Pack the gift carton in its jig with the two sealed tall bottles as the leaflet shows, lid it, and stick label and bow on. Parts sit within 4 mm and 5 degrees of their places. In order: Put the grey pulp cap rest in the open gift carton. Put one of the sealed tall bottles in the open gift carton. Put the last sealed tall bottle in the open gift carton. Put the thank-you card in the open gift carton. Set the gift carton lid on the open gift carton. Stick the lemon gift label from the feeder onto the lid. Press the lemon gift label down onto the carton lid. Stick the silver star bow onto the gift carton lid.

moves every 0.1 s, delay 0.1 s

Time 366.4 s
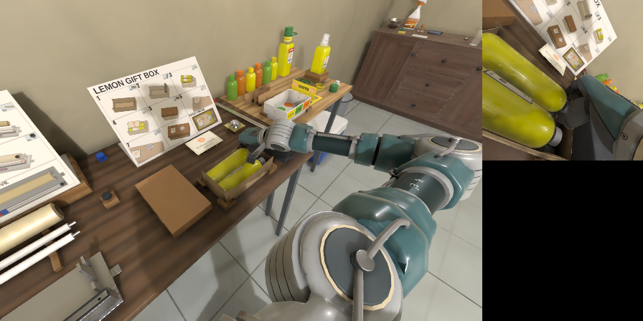C546 R506622384496596529430477568018t515524624i516569625m506544568r490541561l479539555e591564306 E444545

R503499500506498506500t501495501i500503500m500500502r500500502l500500502
R504500501505499504500t500497501m500499503r500500502
R502501500i499500500r500500502l501500502
R501502500501500501500r500500502
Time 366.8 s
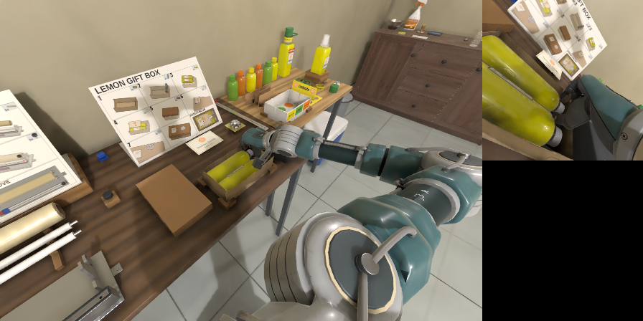C546 R507622385489593536431467564022t517521625i516573625m506543573r490541563l478539557e593567302 E444545

Rt498498500l500500502
Rr500499501
Rr500499501l500500501
Rt498497500r500499501
R501500500
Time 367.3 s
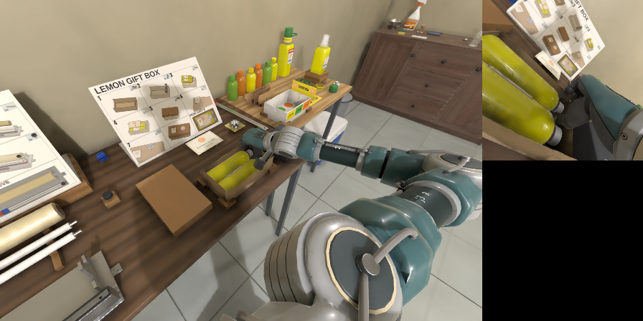C546 R507622385488593536431466564021t516521624i515572625m506543574r490540566l478539560e593568302 E444545

R501491500
R500480501t498498500
R495470502495500498500t499501500
R490467505489501496500t500502500
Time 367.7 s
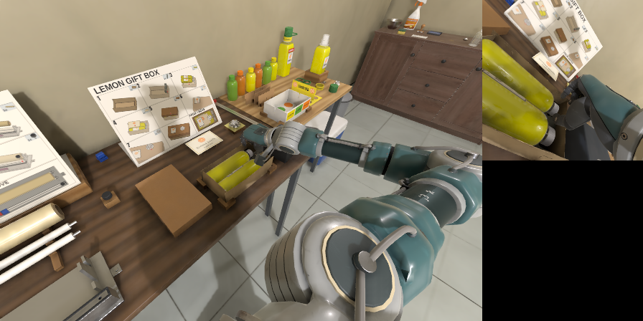C546 R507615385489594534431469565024t514519624i515572625m506543574r490540566l479539560e593562303 E444545

R484470509482502494500t501502500e482475533
R481475511477503493500e474485539
R482481509479502493500e474492535
R486486505485501495500e479496525
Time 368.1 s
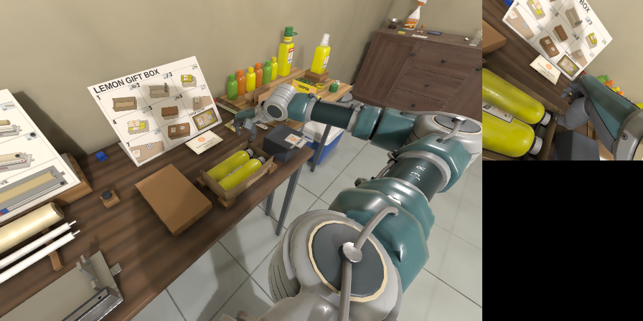C546 R501604388498600507431494572022t515521624i515572625m506543574r490540566l479539560e584554317 E444545

R493493501
R498497499498500499500
hold
hold
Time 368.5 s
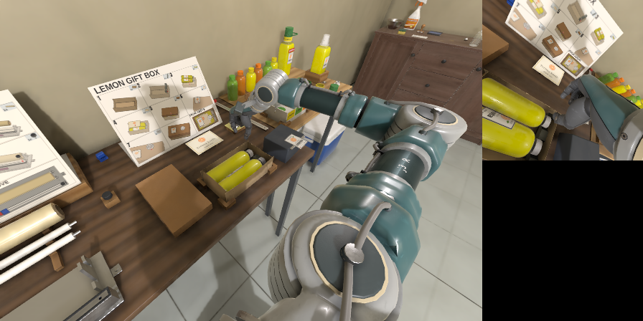C546 R499603388500600500431500572022t515521624i515572625m506543574r490540566l479539560e581554320 E444545

R491502504t500499500i499501500
R479505511
R465510519501500501500
R456514524
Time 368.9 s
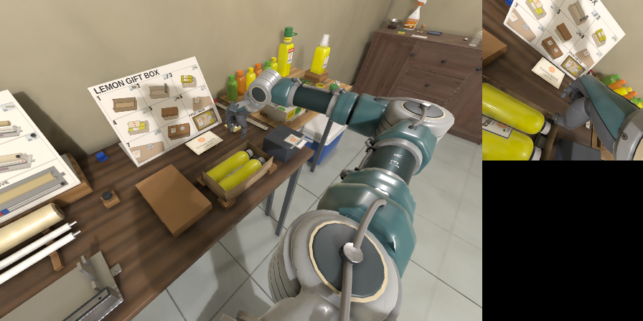C546 R491605393500600500431500572023t515520624i515573625m506543574r490540566l479539560e575553326 E444545

R450519527
R448522529501500501500
R451523527
R457521524502500501500
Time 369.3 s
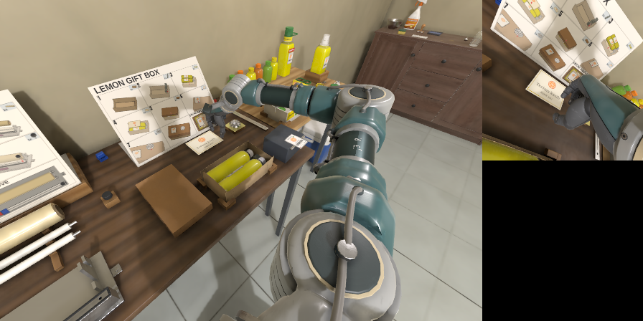C546 R471614405499600500431499572023t515520624i515573625m506543574r490540566l479539560e555553339 E444545

R468517518e462502515
R478512512e473500509
R489505505
hold
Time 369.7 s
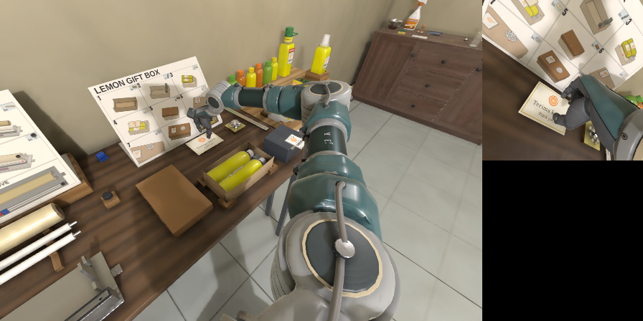C546 R461620411499600501431498572023t515520624i515573625m506543574r490540566l479539560e544553344 E444545

hold
hold
hold
Rt500497501i501505502m500500505
Rt500487502i501515502m499505523
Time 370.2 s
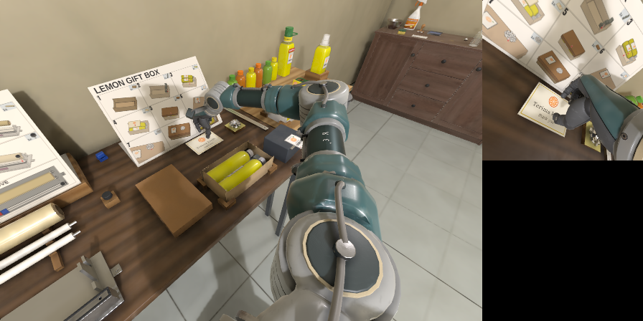C546 R461620411498600502431498572025t515519625i515575626m506543575r490540566l479539560e544553344 E444545

Rt500476500i503523500m498529543
Rt501474498i507522498m499551543
Rt501481497i506516497m500550524
Ri505509498m502535506
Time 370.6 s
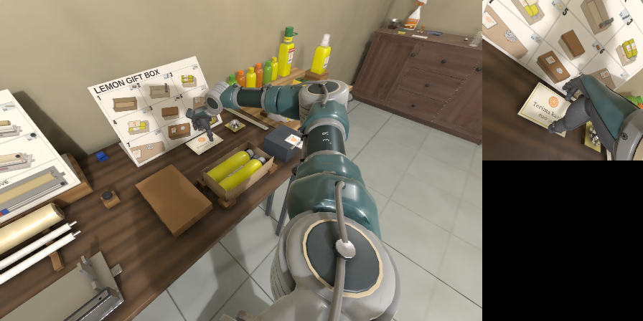C546 R461620411498600502431498572090t515491624i521602625m505590626r490540566l479539560e544553344 E444545

Rt500497499m502517500
hold
R500500499
R500507499
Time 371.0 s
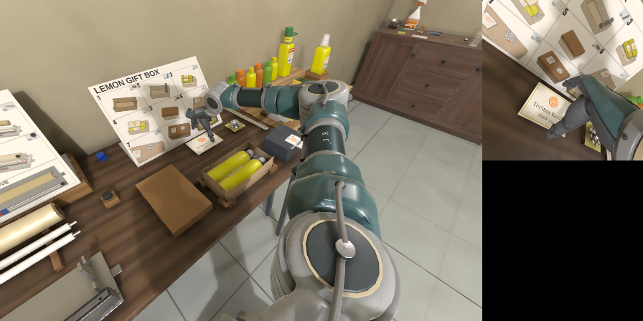C546 R461620411498600502431498572096t515488623i523606624m507606626r490540566l479539560e544553344 E444545

R500515498
R500520498
R500519498
R501517498
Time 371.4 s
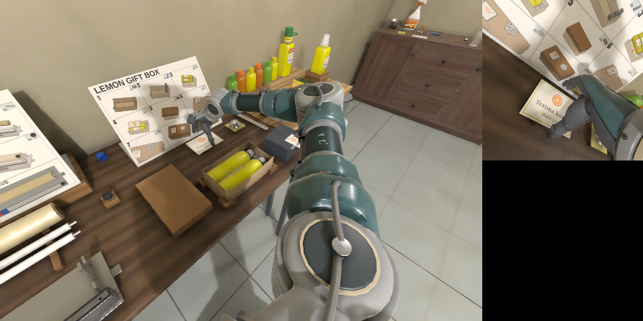C546 R461627411499600501431498572096t515488623i523606624m507606626r490540566l479539560e542555344 E444545

R501514498
R501508498
R500502498
hold
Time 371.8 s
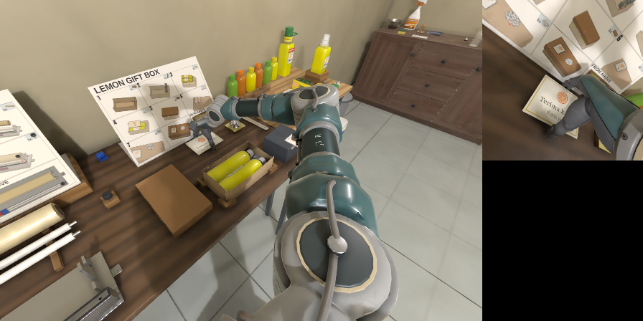C546 R461631411498600502431498572096t515488623i523606624m507606626r490540566l479539560e541556344 E444545

hold
hold
hold
R499498498
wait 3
Rt500507501i500497501m500497500
Rt500510501i500492501m500491499
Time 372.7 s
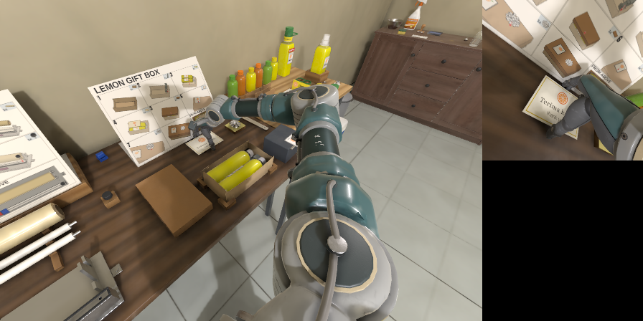C546 R461631411498600502431498572096t515490623i523605624m507606626r490540566l479539560e541556344 E444545

Ri500489501m500489500
Rt500503501i500495501m500501500
Rt500507502i500499501m500501501r500500499l500500499
Rt500510502r500500497l501500497
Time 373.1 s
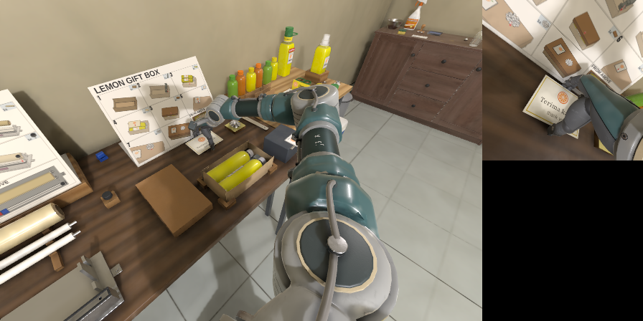C546 R461631411498600502431498572093t515494624i524601625m507602626r490540566l478539559e541556344 E444545

R500498498t500509501i500497501m500498500
R500490498t500506501i500495502m500497500r500500497l501501497
R502480496m500496500r500500497
R507469489
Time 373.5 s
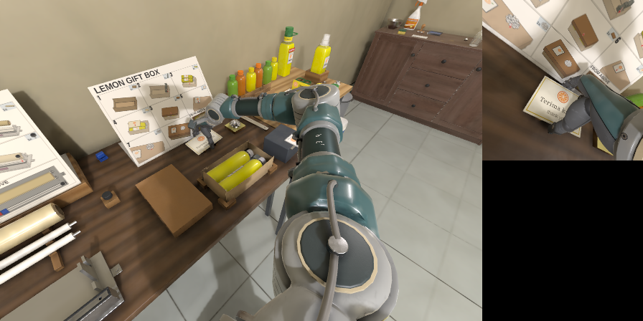C546 R461627410498600502431498572092t515496624i524603625m507602625r490540562l479540556e542555344 E444545

R513464478i499495501r500501498l500501498
R521462466
R527466457t501506501i499499500
R532476450r500501499
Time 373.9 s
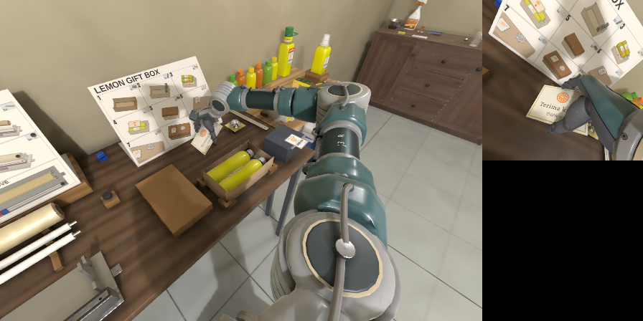C546 R469613399498600502431497572089t515497625i524599626m506601625r490541560l479541554e558553338 E444545

R533486446
R534494444
R534499445
R533503447
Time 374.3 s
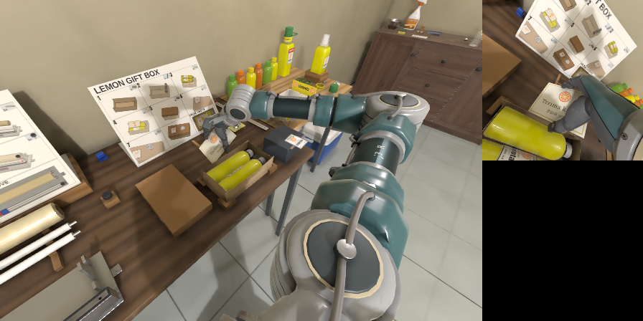C546 R482609377498600503431497572089t517499625i524601626m505604625r490541559l479541554e576552326 E444545

R530504453t497503500
R522504464t498504500m501496500
R515503475
R507502487
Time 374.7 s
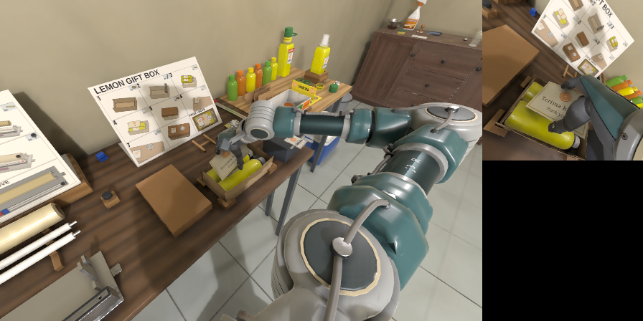C546 R491611362498600503431497572088t515499625i524599626m505604625r490541559l479541554e586551315 E444545

hold
hold
Rt501503501
hold
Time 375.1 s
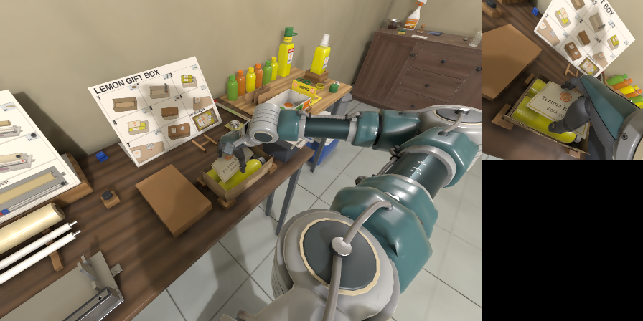C546 R492611361498600502431498572088t515499625i524599626m505604625r490541559l479541554e587551314 E444545

Re502513497
hold
hold
R501502498497497503500
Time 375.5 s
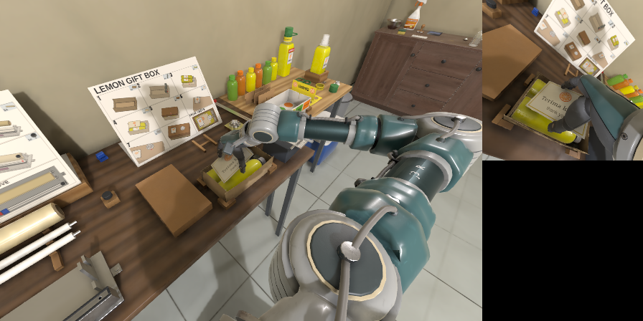C546 R492611361498600502431498572088t516499625i524599626m505604625r490541559l479541554e587554313 E444545

R501502499495495507500
R503503499493493510500
R503504499491491511500
R503505499491491512500
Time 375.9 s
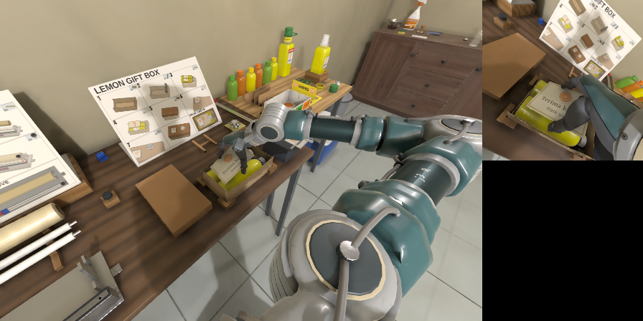C546 R493612361486599492425495565088t516499625i524599626m505604625r490541559l479541554e589554310 E444545

R502506500491491512500e503510495
R501506499493493510500e501513497
R500504499495495508500e501509498
R500502499497497505500
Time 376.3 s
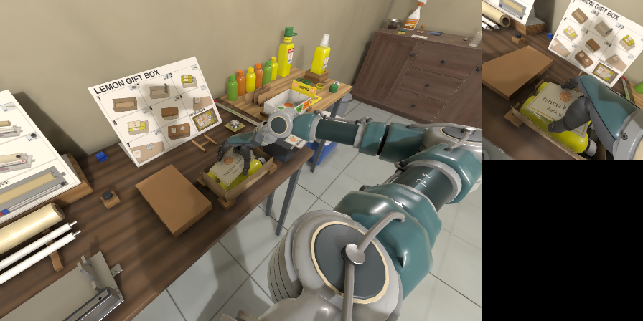C546 R493614360474594480419490558088t516499625i524599626m505604625r490541559l479541554e590558308 E444545

R500501499
hold
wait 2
Rt499504500m501494501
R499500499
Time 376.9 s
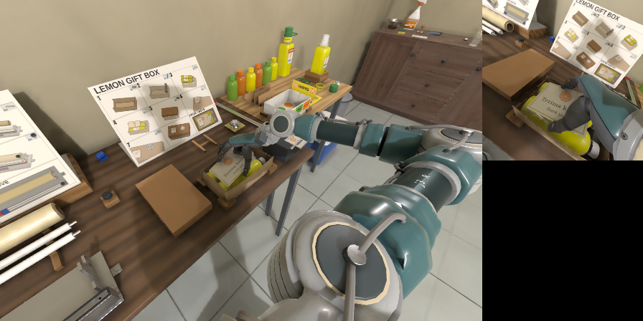C546 R493615360472594478419489557088t516499625i524599626m505604625r490541559l479541554e590558308 E444545

hold
hold
hold
R499502499498501502500
R499504500495501504500
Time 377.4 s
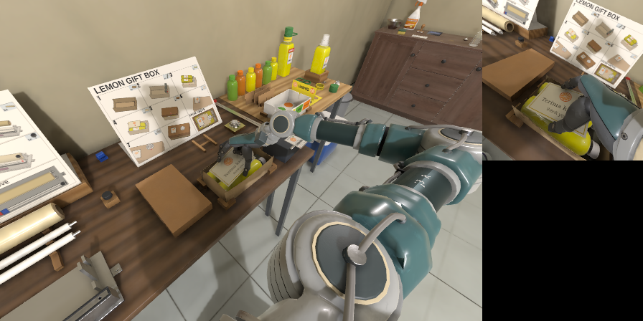C546 R493615360472593478419489557087t516499625i524599626m505603625r490541559l479541554e590558308 E444545

R499505500494501505500
R499504500494501504500
R500503499
hold
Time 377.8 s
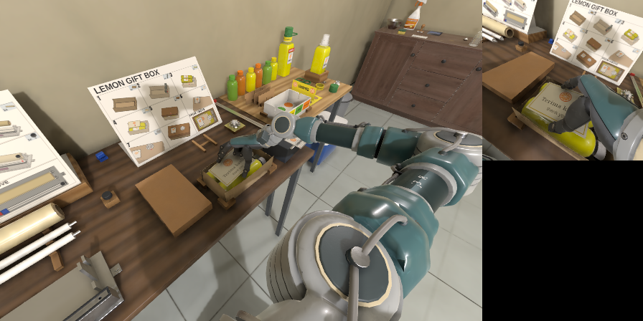C546 R492616361466589471421489560087t516499625i524599626m505603625r490541559l479541554e590560309 E444545

R499500499500500500500
hold
Rt500503501m501497501
Rt500501500m500499500
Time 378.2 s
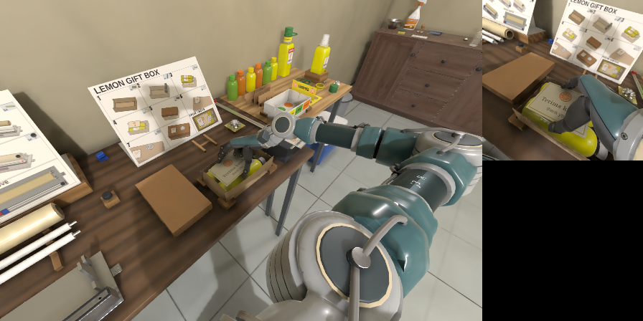C546 R492617361465589471421489560087t516499625i524599626m505604625r490541559l479541554e590560309 E444545

Rt500499500i500501500m500501500
Rt500499500
Rt500498500i500502500m500501500
Rt500497500i500503499
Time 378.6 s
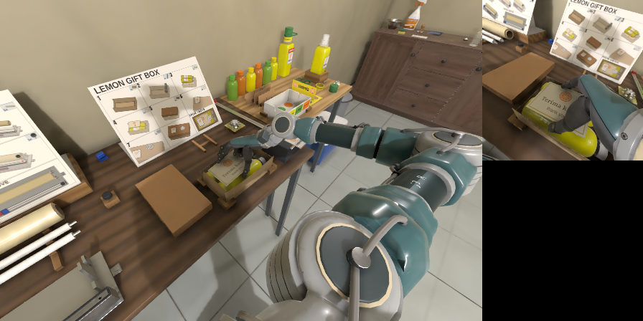C546 R492617361465589471421489560090t516498625i524600626m505606625r490541559l479541554e590560309 E444545

Rt500496500i500503499
Ri500504499
R500498498t500495499
R501492498i500503499
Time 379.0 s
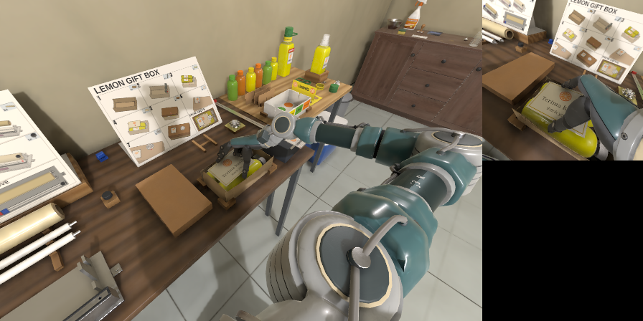C546 R492616361465589471421489560093t515497625i524604625m505606625r490541559l479541554e590560309 E444545

R501485499t500495499i500501500m501500500
R500481499t501494498i500499500
R499482499t501496499i500497501r500500501l500500501
R499489499t500497499r500500502
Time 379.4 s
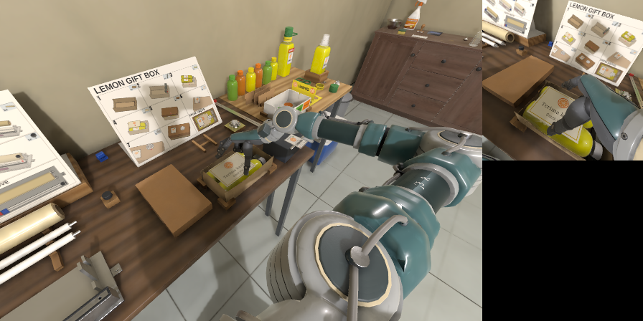C546 R492610361466589471421489560096t516492624i524601626m506606625r490541559l479541554e590559308 E444545

Ri500502499m500499500l500499502
Ri500503499m500497500r500500502
Rl500500502
R498499498500499500500t499501500i500503499r499500502l500500502
R493498496502495500500
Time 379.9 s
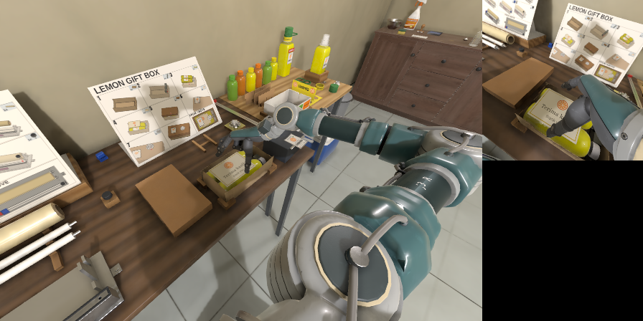C546 R492609361466589471421489560096t516490623i524602626m506604625r490541562l478540556e590559308 E444545

R487497494504490499500r500500502l500500502
R478497491506484499500r500500502
R471497488508478498500
R465498486510472498500r500499501l501499501
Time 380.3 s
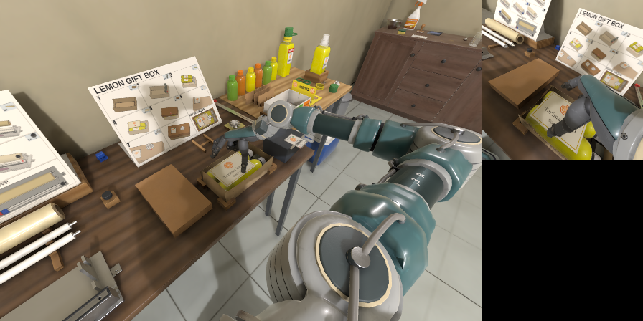C546 R486608358471591471412486545096t515491624i523601626m506604625r490541565l478540559e585559315 E444545

R461499484511469498500r500499501
R459499483511468498500
R459499482512468497500
R459499481512468498500
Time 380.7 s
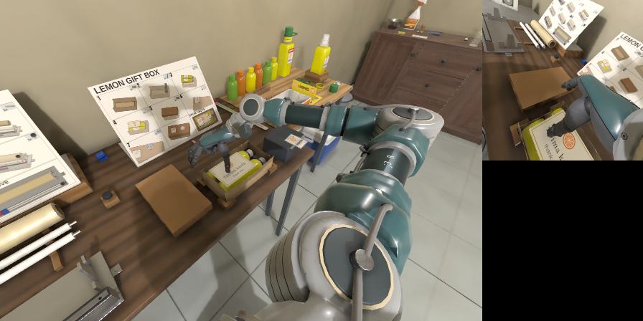C546 R471608352486596477401486501096t515491624i523601626m506604625r490540566l479539559e571555330 E444545

R460500481512468498500
R461503481511468498500
R462508482511469498500e446485523
R467516484510473498500
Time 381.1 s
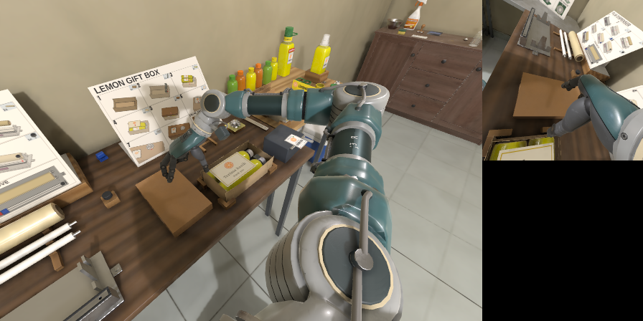C546 R455609346498599490411493455096t515491624i523601626m506604625r490540566l479539559e550550342 E444545

R474522487508479499500
R484523490506486499500
R491517494504491500500
R496509496
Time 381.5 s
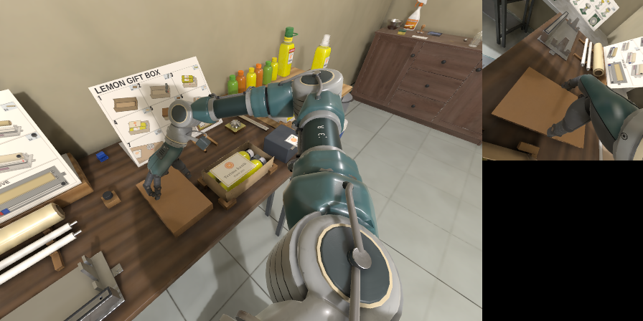C546 R446618342501600500427501432096t515491624i523601626m506604625r490540566l479539559e537549345 E444545

R499503498
R500500498500500500500
hold
hold
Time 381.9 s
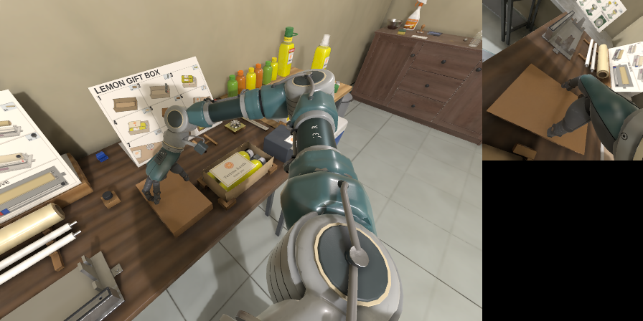C546 R445620341501600501428502430096t515491624i523601626m506604625r490540566l479539559e536549346 E444545

Rt500497499i500506497m500501499r500500501
Rt499488495i499516492m500509495r500499512l500499505
Rt499481490i498522487m499519490r497523541l499506529
Rt501478485i498523484m498520488r494565545l494540545
Rt500485488r496582524l490580521
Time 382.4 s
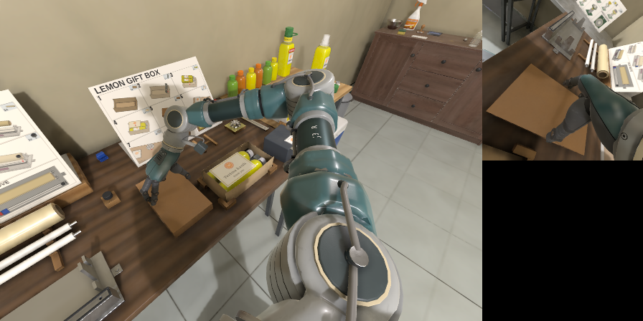C546 R445620341501600501428502430096t514475617i522619618m505618618r488550598l479540581e536549346 E444545

Rt501493493i500508492m499509492r501558499l491574495
Rt500498497r503524492l497539482
Rr502513493l501510491
R501500499l500506493
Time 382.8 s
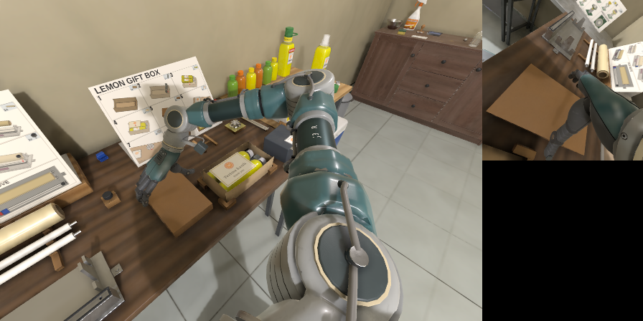C546 R445620341501600501428502430096t515464606i521630607m504629608r488623609l469620589e536549346 E444545

R501506499l500504495
R501512499l500503496
R500517499
R500517499l500501500
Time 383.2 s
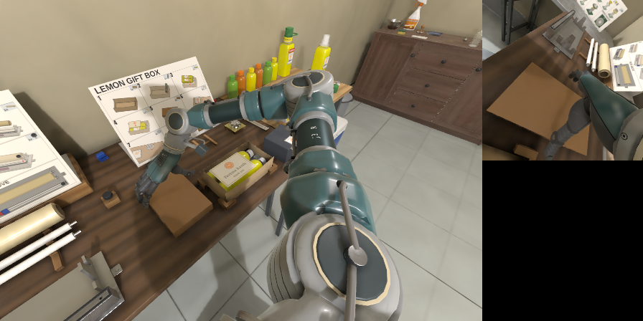C546 R445623341501600501428501430096t515464606i521630607m504630608r488631605l469625584e535550346 E444545

R501516498
R501514498
R501508499e497500501
R500503499
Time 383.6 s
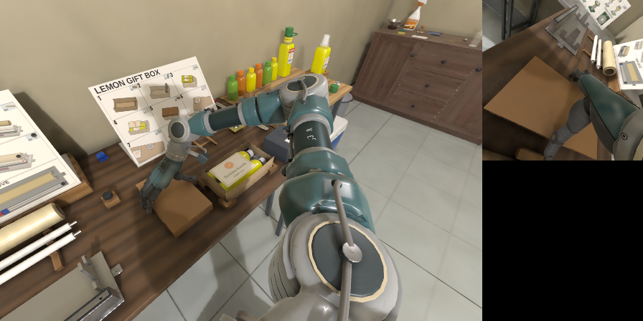C546 R445630341501600501428502430096t515464606i521630607m504630608r488631605l470624585e534552346 E444545

hold
hold
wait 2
R501498499
hold
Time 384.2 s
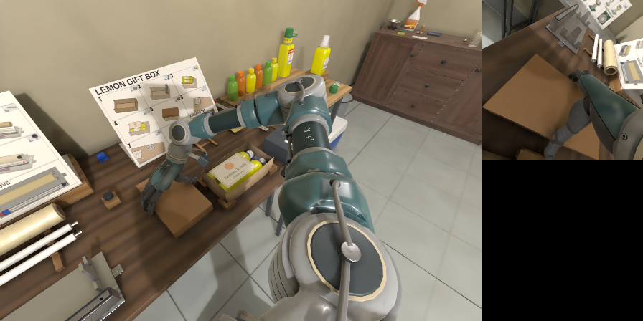C546 R445631341501600501428502430096t515464606i521630607m504630608r488631605l470624585e534552346 E444545

hold
hold
Rt500505505i500494505m500495505r500494505l502495506
Rt500511510i500489510m500489510r500489509l502490511
Rt500511508i500489509m500489509r500488510l502489511
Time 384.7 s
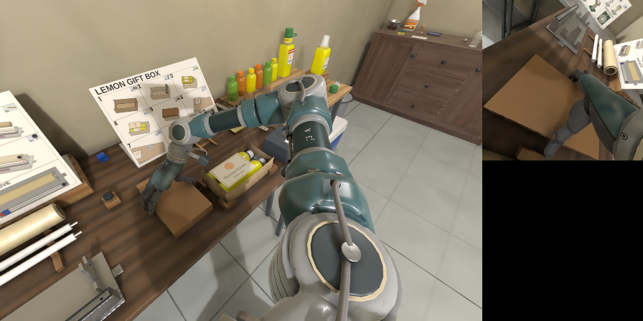C546 R445631341501600501428501430096t515469611i521625612m504625613r488625610l471618591e534552346 E444545

Rt500507506m500488509r500488509l501489509
Rt500503502i500497501m500500499r500498501l500501499
Rt500507503i500496501m500501497
Rt499513506i500495502m500501497
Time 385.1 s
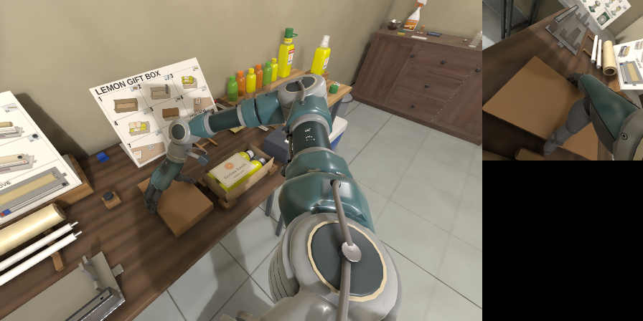C546 R445631342501600501428501430096t516471613i521622614m504622616r488621613l472612597e534552346 E444545

R501501498m500498500r500498501
Rt498508504i499491504m500496501
Rt499508503
Rt499509504i500490505m500494502l500501499
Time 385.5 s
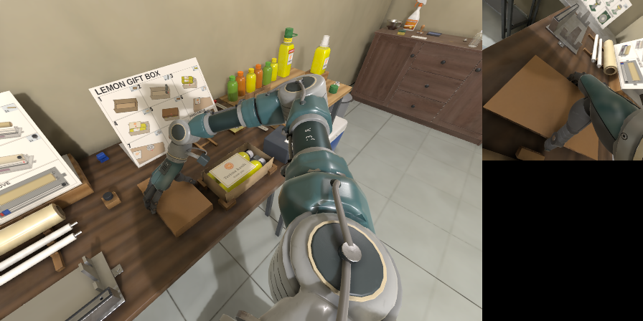C546 R445631342501600501428502430096t515473614i521621614m504621615r487621613l472614595e534552346 E444545

Rt499514506i500489506m501493503l500498502
hold
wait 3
R501495498
R501487498
